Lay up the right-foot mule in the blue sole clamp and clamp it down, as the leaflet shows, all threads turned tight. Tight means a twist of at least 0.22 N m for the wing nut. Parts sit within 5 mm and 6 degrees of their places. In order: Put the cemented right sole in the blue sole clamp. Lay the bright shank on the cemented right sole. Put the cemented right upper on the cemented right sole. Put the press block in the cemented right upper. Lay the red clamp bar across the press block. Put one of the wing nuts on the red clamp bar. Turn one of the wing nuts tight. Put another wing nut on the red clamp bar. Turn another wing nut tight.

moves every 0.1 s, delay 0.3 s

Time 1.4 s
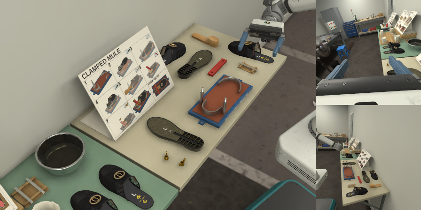C543 R587694524455528415414514550110e674640514

hold
B501500496
B505500485
B510500468
B515500450
R500500502 B519500433
B522499418
R500500502 B523498405
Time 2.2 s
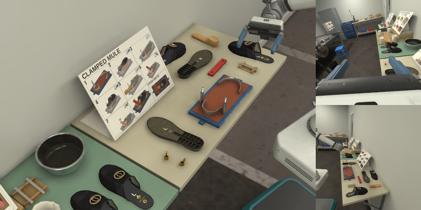C543 R586694530452528417416513553110e673640516

B523498397
R500500499 B523497395
B524494401
B520496410
B516496423
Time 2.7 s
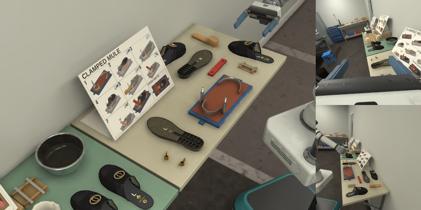C543 R587694561435529429430513570110e669640527

B514492446
R502500502 B509492466
hold
hold
R501499499
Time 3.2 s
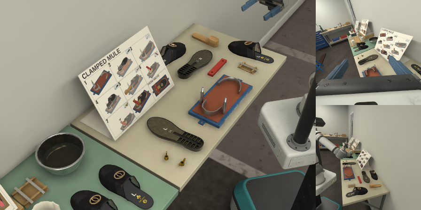C543 R596694590421528446447514584110e668640538

hold
hold
hold
hold
hold
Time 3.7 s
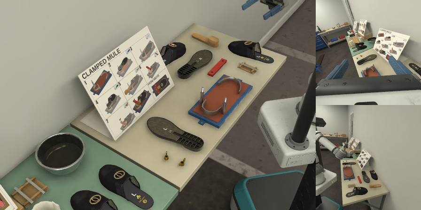C543 R596694590420528447448514585110e667640539

hold
R495510505501499499482 B500500500
R488521511502497497500
R481531518502496495500
R479538520503495494500
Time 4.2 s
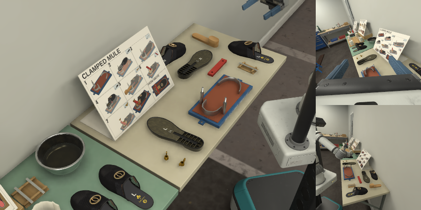C543 R596694590420529447448513585110e667640539

R477541521504495494500
R477542522505495495500
R477542522505495495500
R477542522505495495500
R476542522506495495500
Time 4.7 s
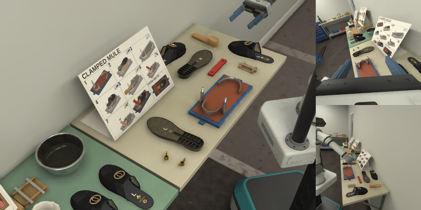C543 R584716601430540441441513580092e657643562

R477542523506495495500
R477541523506495496500
R477541523507495497500
R477542522508494497500
R476542522507494497500
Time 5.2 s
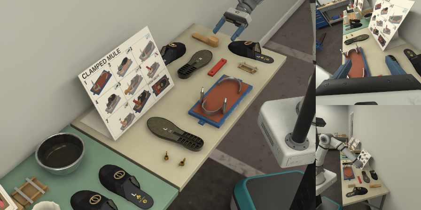C543 R572737612439551439435512575092e646650579

R476542523507495497500
R477541523508495497500
R478540522508494498500
R479537520508494499500
R482530517506496500500
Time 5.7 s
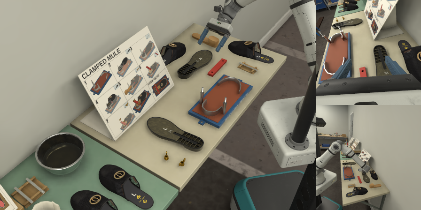C543 R559760624450562440427506568092e631665596

R488521512504497500500
R494511506503499500500
hold
hold
R500499500500500500500
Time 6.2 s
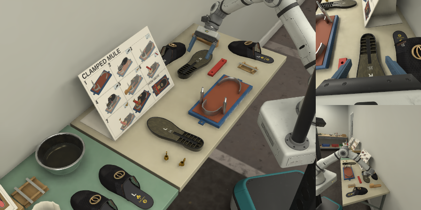C543 R550777633456569443421501561092e620680605

R500500500
R500501499
R498508494
R495516490
R494518490
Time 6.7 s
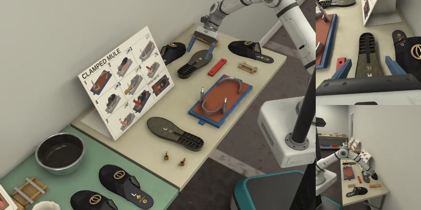C543 R550777633456570443421500561092e620680605

R495516491
R496514493
R497512496
R499506498
hold
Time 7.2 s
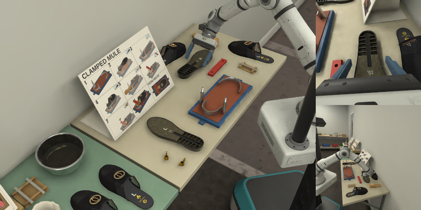C543 R548785628456570443421500561092e617682605

hold
R500500500500500500460
R500500500500500500460
R500500500500500500461
hold
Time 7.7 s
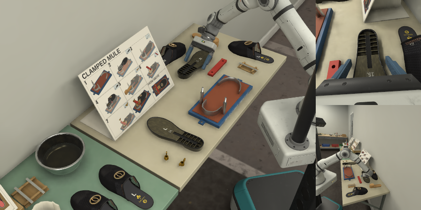C543 R547787628456570443421500561092e616684606

hold
hold
hold
hold
hold
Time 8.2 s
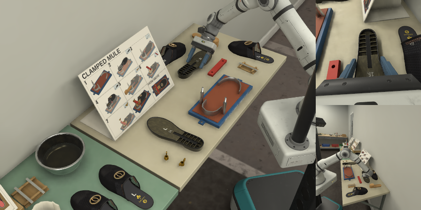C543 R547787628456569443421500561063e616684606

hold
R500487500
R500472499500500500496
R502459496
R504453492
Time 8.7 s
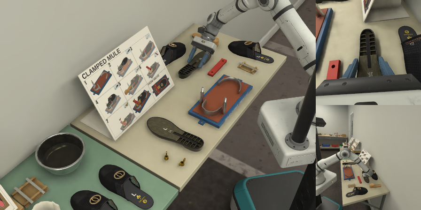C543 R547787628456569443421500561054e616684606

R507454481
R511459469500499500500
R514465461
R515469458
R516472456
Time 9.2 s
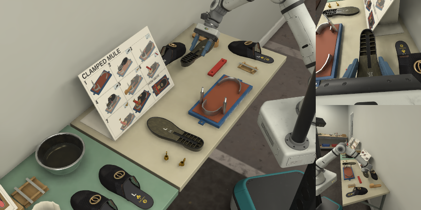C543 R549765622456570443421500562054e622671597

R516475454500499500500
R517479452500498500500
R518484451
R518489450
R518494450499499500500
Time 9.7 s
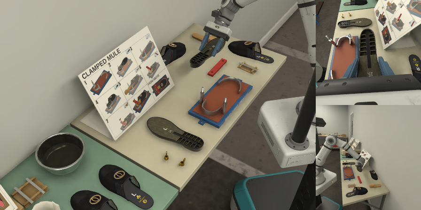C543 R559748596457570443420499560054e636651574

R518500450
R517508452
R513524464500499500500
R508540478
R503549491
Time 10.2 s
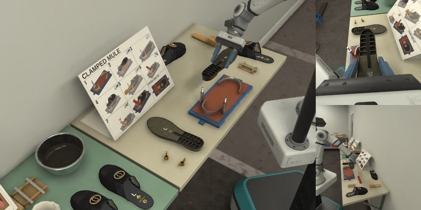C543 R568746571457570443420500560054e645644560

R501548498
R501538500
R500527500
R500514500
hold
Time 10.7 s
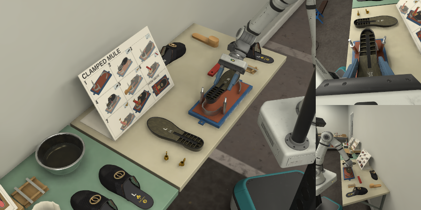C543 R571768562458570442419500559054e637648564

R501500500
hold
R500501500
R501507500
R501513500500499499500
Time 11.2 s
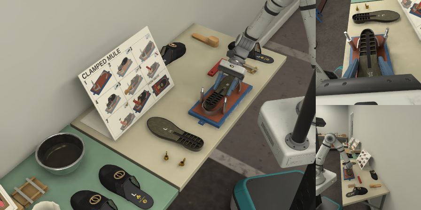C543 R571774562458570442419500559054e631651568

R501514500
R501511500
R501509500
R500507500
R500504500
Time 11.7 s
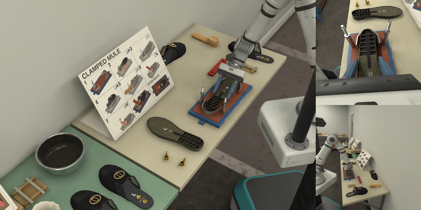C543 R571779562459570442419501558054e628653571

R500501500500500500526
hold
hold
hold
hold
